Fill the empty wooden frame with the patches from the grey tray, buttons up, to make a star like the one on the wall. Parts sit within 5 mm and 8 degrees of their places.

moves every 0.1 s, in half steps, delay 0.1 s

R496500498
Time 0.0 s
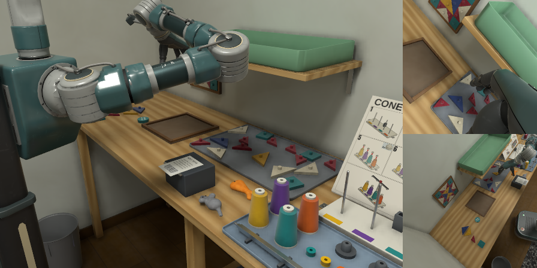C523 R474568534501600500559500581096t515488623i521606624m504606625r487607622l472604602e509542454

Rm500498500
Ri498500500m500481499r500489501l500498501
Ri496500500m500456485r500458494l502476507
Ri495500500m502444462r502436467l506446496
Rm502458456r503448447l507438468
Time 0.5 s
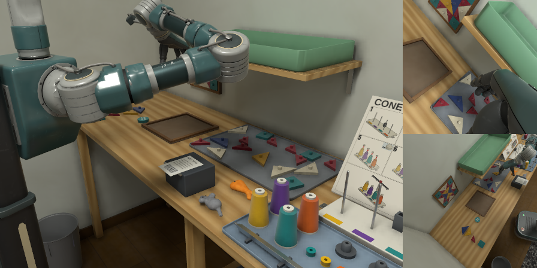C523 R474568533500600500559500581096t515488623i520606624m504595625r487600622l472603603e509542454

Ri498500500m502482468r502476456l504462454
Rm501496486l502488462
Rm500499494l500500484
Ri500499500m500500496r500501495l501500494
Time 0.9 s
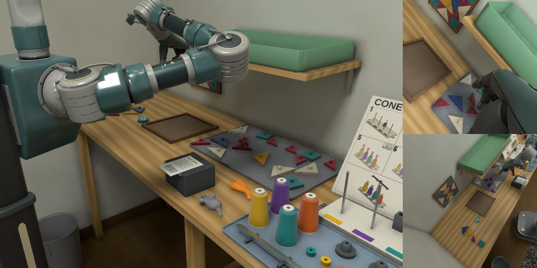C523 R474568533500600500559500581072t515488623i516605624m506544579r490540571l478539565e509542454

R489508509500496500500t500506501i500494501m500500497
R479518522500488500500t500511501i499489501
R465534543500478500500t500512501i499485501r500500499
R450546564500466500500t500513500i500486500
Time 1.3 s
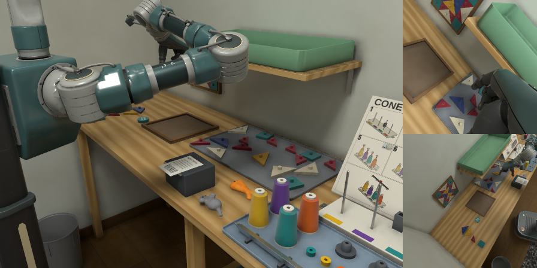C523 R473570535500600500556500583063t515493624i515599625m506544575r490541567l479539559e509542455

R438560583500458500500t500513500i500487500
R431568593500452500500t500513500i500488500
R427574598502448500500t500513500i500487500e482554549
R427576600502446500500t500512500i500488500e476552552
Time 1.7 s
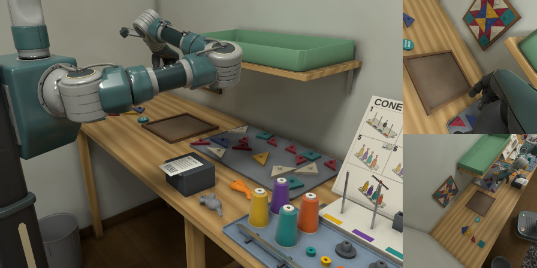C523 R462581550500600499532501595038t515509624i515581625m506544575r490540566l479539559e505549467

R427574600502446500500t500510500i500488500
R425574600502448500500t500509500i500495500
R425576600502448500500t500508500i500495500
R425576600502448500500t500502499i500495499m500500499r500500499
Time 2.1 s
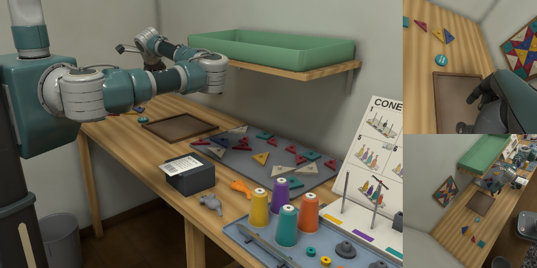C523 R448595570500600499495501600018t515522624i515568625m506544575r490540566l479539559e497558481

R433582593502450500500t500501500i500498500m500500499
R440590581502456500500t500501500i500499500
R456596559502468500500t500506499i500496499m500500499r500500499l500501499
R471596536502480500500t500501500i500501500m500500501r500500501l500500501e459554521
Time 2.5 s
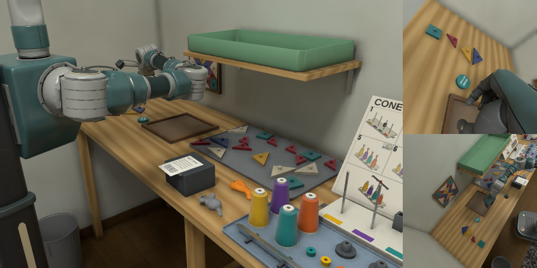C523 R435611589501600499462501592014t515526624i515565625m506544574r490540566l479539559e483568496

R483584519502490500500t500502500i500498500r501500500l500500501
R489562511502494500500t500499501i500503501m500500501r500500501l500500501
R492538505
R494518500500498500500
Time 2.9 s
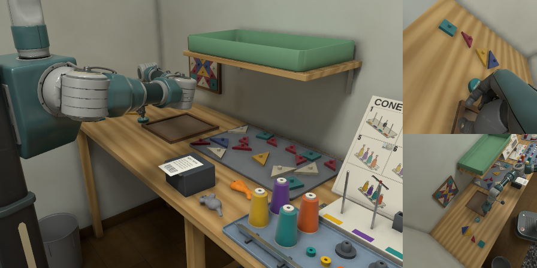C523 R431628595500600500452500588010t515528624i515564625m506544574r490540566l479539560e475576499

hold
hold
hold
B503503505
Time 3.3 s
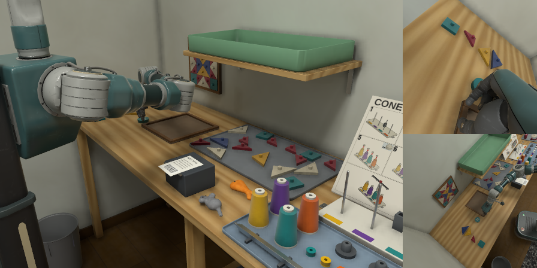C523 R430630595500600500452500588012t515528625i515566626m506544574r490540566l479539560e475577499

B511509518
B521518537
R494504504 B531528555
B537535566
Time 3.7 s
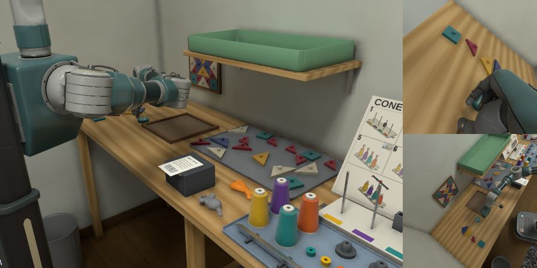C523 R421629604500600501446500584012t515528625i515566626m506544574r490540566l479539560e471577508

B540537570
B538536568
B534531561
B526525548
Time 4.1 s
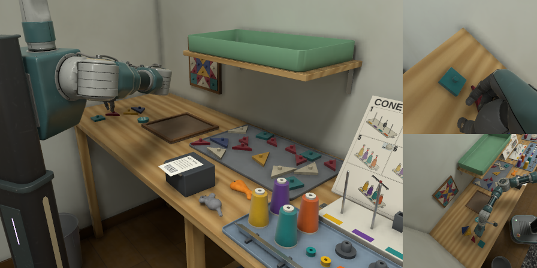C523 R385630629500600500431500572012t515528625i515566626m506544574r490540566l479539560e454577544

B515515530
hold
hold
hold
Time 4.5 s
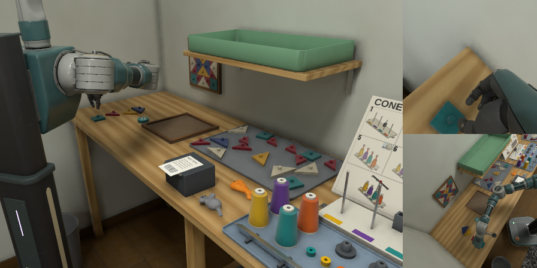C523 R370630637501600500426501567012t515528625i515566626m506544574r490540566l479539560e445577560

hold
hold
hold
hold
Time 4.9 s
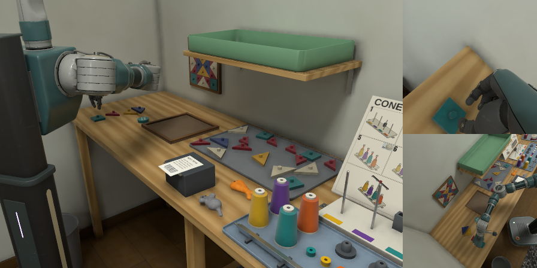C523 R371630636500600500426500567012t515528625i515566626m506544574r490540566l479539560e444577559

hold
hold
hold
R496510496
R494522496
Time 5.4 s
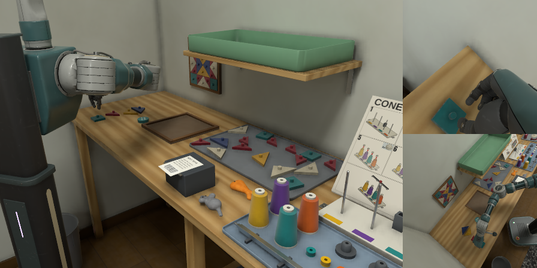C523 R371630636500600500426500567012t515528625i515566626m506544574r490540566l479539560e444577559

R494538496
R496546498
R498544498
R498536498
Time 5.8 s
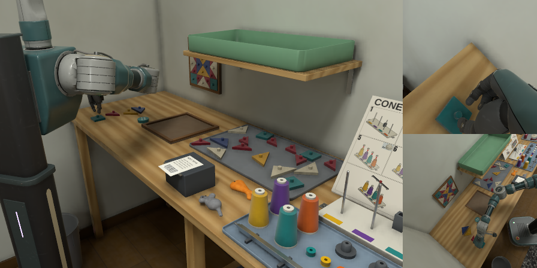C523 R371636636500600500426500567012t515528625i515566626m506544574r490540566l479539560e443581559

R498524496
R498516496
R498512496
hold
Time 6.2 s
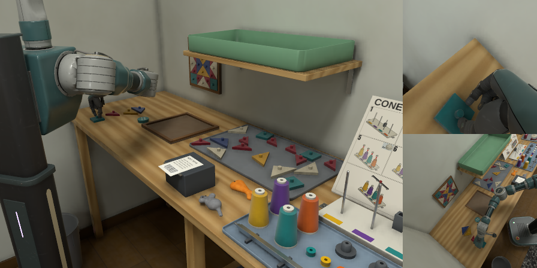C523 R371640636500600500426500567012t515528625i515566626m506544574r490540566l479539560e442583558

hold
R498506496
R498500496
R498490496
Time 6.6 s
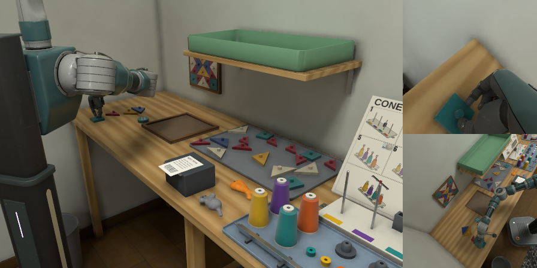C523 R371640636500600500426500567012t515528624i515566626m506544574r490540566l479539560e441583558

R498480496
R498474496
R498476496
R498484496
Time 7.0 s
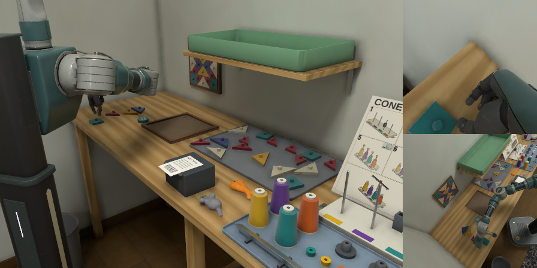C523 R371637636500600500426500567012t515528625i515566626m506544574r490540566l479539560e442582558

R498490498
R498496498
hold
hold
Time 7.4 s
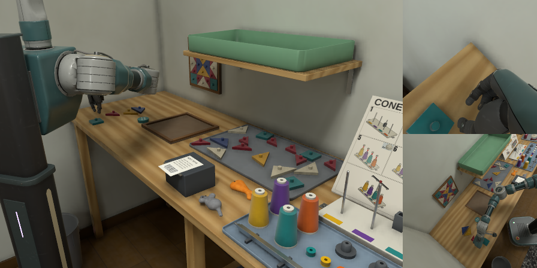C523 R371635636500600500426500567012t515528625i515566626m506544574r490540566l479539560e443581559

hold
hold
R496502494
hold
R496502494
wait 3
R500500478e522500494
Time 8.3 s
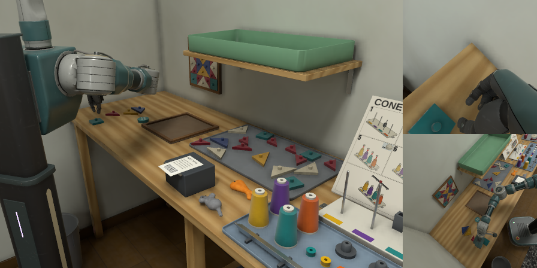C523 R370635635500600500426500567012t515528625i515566626m506544574r490540566l479539560e443581559

R503502460
R506504445
R506508445
R501512464
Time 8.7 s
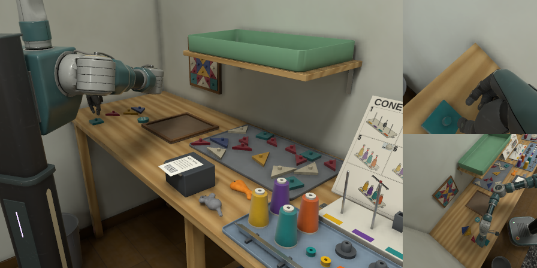C523 R371635629500600500426500567012t515528625i515566626m506544574r490540566l479539560e449581557

R499516484
R496522498
R498528498
R498524498
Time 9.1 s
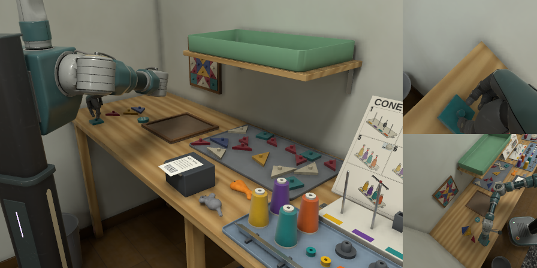C523 R372637625500600500426500567012t515528625i515566626m506544574r490540566l479539560e452583555

R500518498
hold
R498512498
Ri499500500
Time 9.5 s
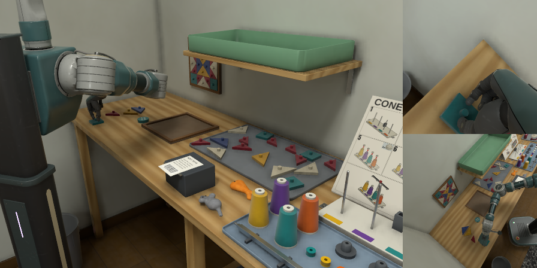C523 R372640625500600500426500567012t515528625i516566626m506544574r490540566l479539560e451584555

hold
hold
R500508496
R500504496
hold
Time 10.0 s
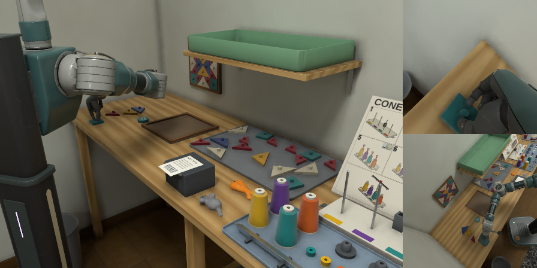C523 R372640625500600500426500567012t515528625i515566626m506544574r490540566l479539560e451584555

hold
Rt500506500i501494500
hold
Ri501494500
Rt500506500i501494500
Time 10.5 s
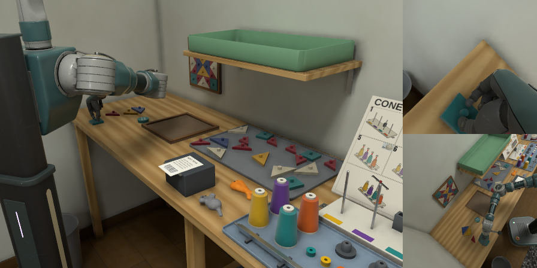C523 R372640625500600500426500567007t515530625i516562626m506544574r490540566l479539560e451584555

Rt500501500i500494500
Ri501494500
Rt500504499i500497499
Rt501510498i501494498m500500499r500500498l500500499
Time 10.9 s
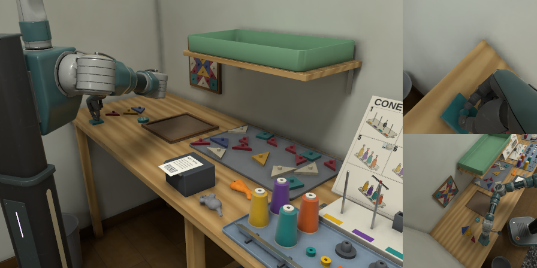C523 R372640625500600500426500567003t515532625i516557626m506544574r490540566l479539560e451584555

Rt501514496i501492496m500500497r500500497l501500497
Rt501512497
R500494498i502491497m500500497r500500497l501501497
R500476498500502500500m500500497r500500497l501500497
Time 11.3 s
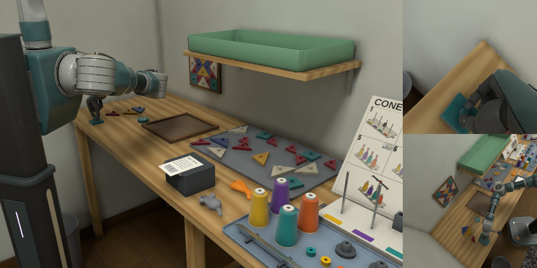C523 R372640625500600500426500567001t515534625i516556626m506544572r490540564l479539558e451584555

R514452495500510500500m500500497e528476496
R537434485500524500500m500500497r500500497l500500498e551466488
R567440477500540500500e571470477
R590464469500556500500m500500497r500501497l500500498e581488462
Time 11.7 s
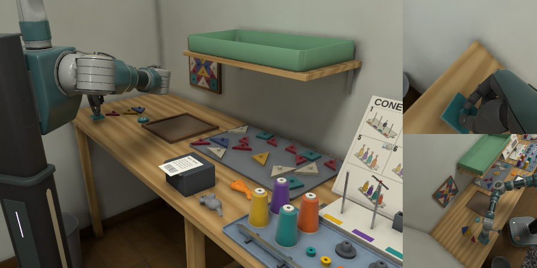C523 R375632624500600500431500573001t515534625i517557626m506544569r490540561l479539555e456580555

R604488468500566500500e583500452
R608498466500570500500m500500497r500501498l500501498e576506448
R608502466500570500500e567508449
R610504466498570500500m500501498r500501498e561508450
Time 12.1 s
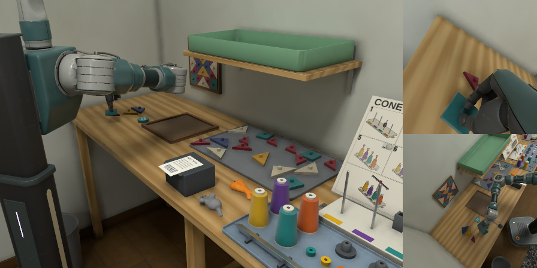C523 R396627618500600501467499595001t515534625i517557626m506544566r490541558l479540553e471578546

R610504466498570500500
R610502466498570498500m500501498r499501499l500501499
R608504466498570498500
R606508466498568498500e537506457
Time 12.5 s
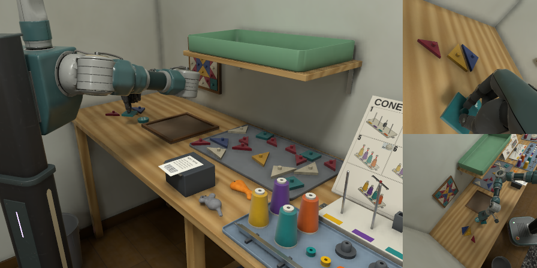C523 R418627611499600501515499599001t515534625i517557626m506545563r490542556l478541551e481579537

R598514469498562500500e533506460
R582514474498554500500e526506466
R561514480500542498500e518506475
R541510485500528498500
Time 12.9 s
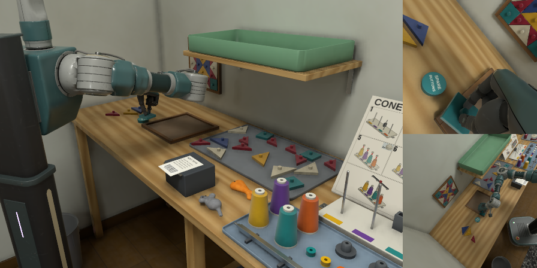C523 R438629606499600500555500583002t515534625i517557626m506545562r490542556l478542551e487580530

R523510490498516498500
hold
R498502498
hold
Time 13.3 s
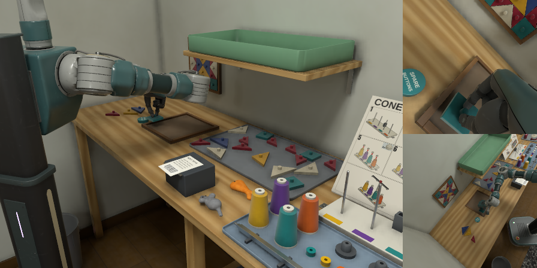C523 R445631604500600500567500575002t515534625i517557626m506545562r490542556l478542551e489581528

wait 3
R496500500
hold
R496500500
hold
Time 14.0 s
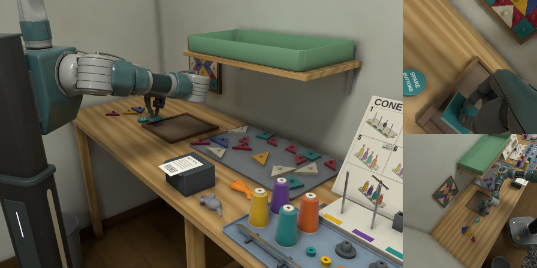C523 R444630604500600500566500575002t515534625i517557626m506545562r490542556l478542551e488581528

hold
R496516498500508500500
R496532498500514500500
R496538496t503510497r500501500
R496530498
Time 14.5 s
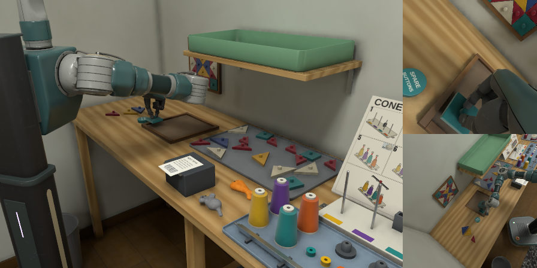C523 R444633604500600500570500572002t515534625i517557626m506545562r490542556l478542551e487583529

R496522498
R496518498
R492510499
R486506499t501509497
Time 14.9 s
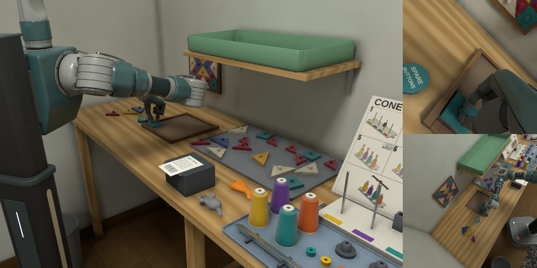C523 R444638604500600500571500571001t516535625i517557626m506545562r490543556l478542551e486585529

R486504501
R492506499500502500500
hold
hold
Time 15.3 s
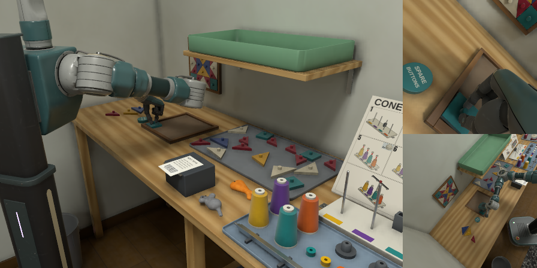C523 R443639604500600500571500570002t516534625i517557626m506545562r490543556l478542551e485586530

hold
hold
R496502498500494498500
R496498498500490498500
R494498498500490500500
